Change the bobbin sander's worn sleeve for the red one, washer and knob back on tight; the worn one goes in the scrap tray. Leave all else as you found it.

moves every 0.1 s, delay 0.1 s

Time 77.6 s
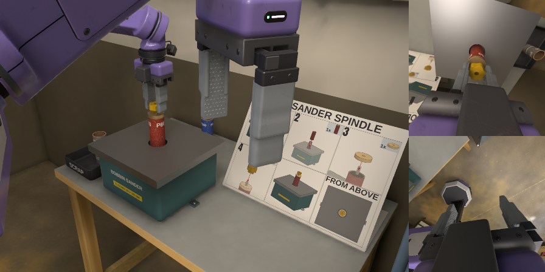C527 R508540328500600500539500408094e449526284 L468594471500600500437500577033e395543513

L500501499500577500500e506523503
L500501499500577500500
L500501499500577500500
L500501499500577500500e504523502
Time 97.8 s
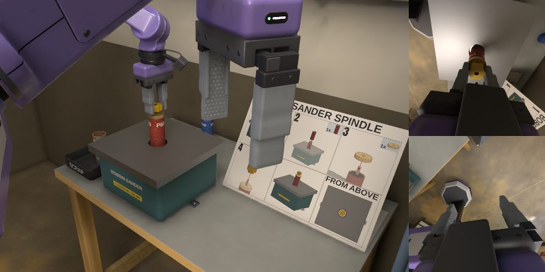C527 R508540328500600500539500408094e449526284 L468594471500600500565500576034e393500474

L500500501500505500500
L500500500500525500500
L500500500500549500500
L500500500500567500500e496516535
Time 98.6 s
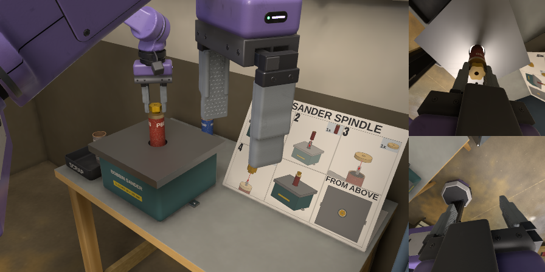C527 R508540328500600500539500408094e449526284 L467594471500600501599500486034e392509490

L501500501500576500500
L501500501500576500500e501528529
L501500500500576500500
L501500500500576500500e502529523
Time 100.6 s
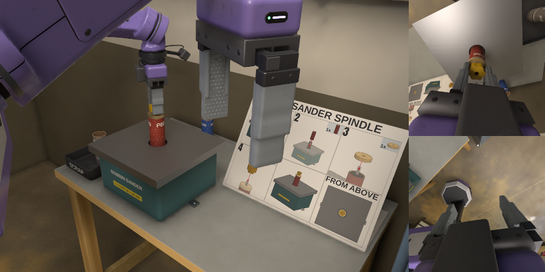C527 R508540328500600500539500408094e449526284 L468594471500600500487500599034e396549514

L499500500500577500500e504523502
L499500500500576500500
L500500500500572500500
L500500500500552500500
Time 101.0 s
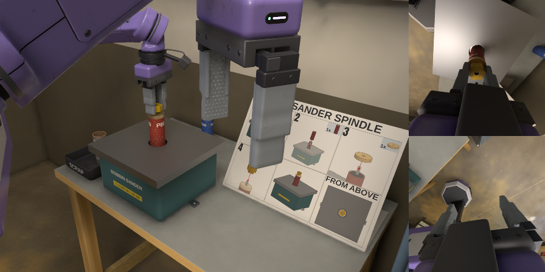C527 R508540328500600500539500408094e449526284 L467594471500600500569500573033e397556514

L500500500500529500500
hold
hold
L500500500500503500500
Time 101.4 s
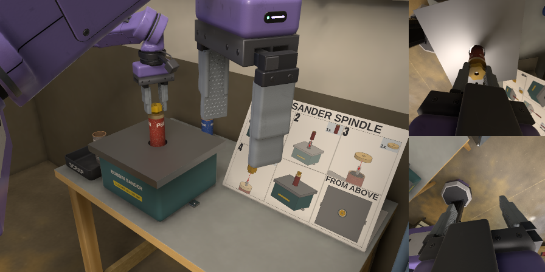C527 R507540328500600500539500408094e449526284 L467594471500600500589500546033e398557514

hold
hold
L500500500500502500529
hold
hold
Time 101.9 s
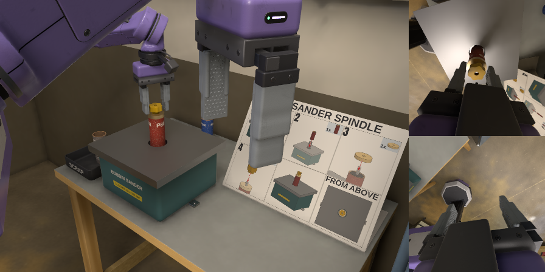C527 R508540328500600500539500408094e449526284 L467594471500600500589500545062e398557514

hold
L500495500500501500532
L500487500
L496473499e499487499
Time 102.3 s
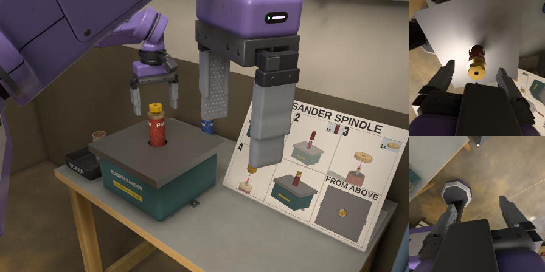C527 R508540328500600500539500408094e449526284 L468593471500600500590500544094e398556514

L490459498e496479499
L477453495
L463456492
L456467490
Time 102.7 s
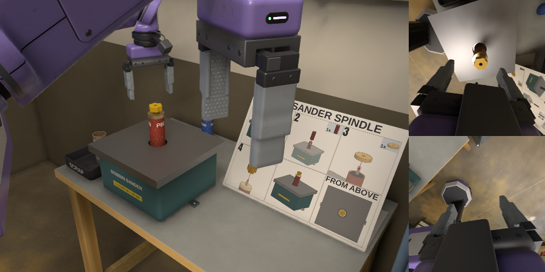C527 R508540328500600500539500408094e449526284 L461579470500600500590499544094e394549514

L460479491
L472488494
L486495497
hold
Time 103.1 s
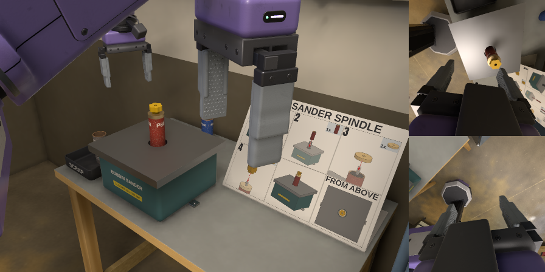C527 R507540328500600500539500408094e449526284 L450573468501600500590499544094e387544516

hold
hold
L499500500
hold
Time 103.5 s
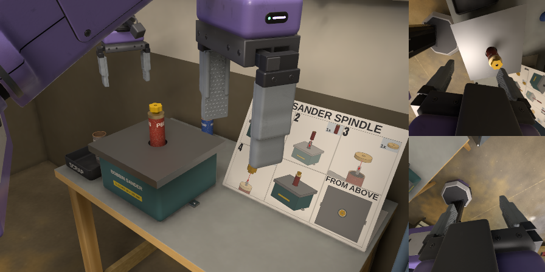C527 R508540328500600500539500408094e449526284 L450573468500600500590500544094e387544516

hold
hold
hold
hold
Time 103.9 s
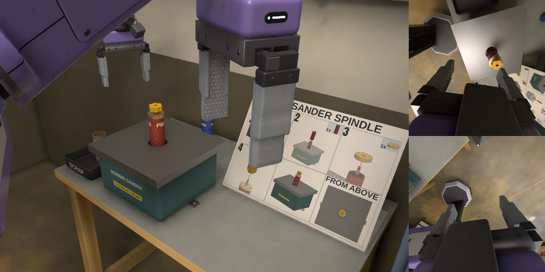C527 R508540328500600500539500408094e449526284 L450573468500600500590500544094e387544516

hold
hold
hold
hold
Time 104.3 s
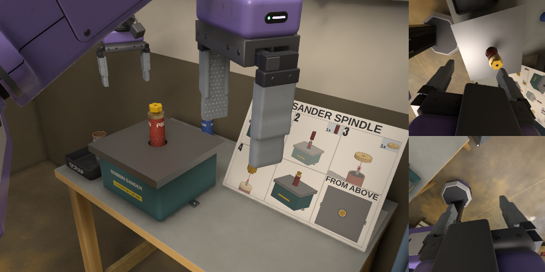C527 R508540328500600500539500408094e449526284 L450573468500600500590500544094e387544516

done
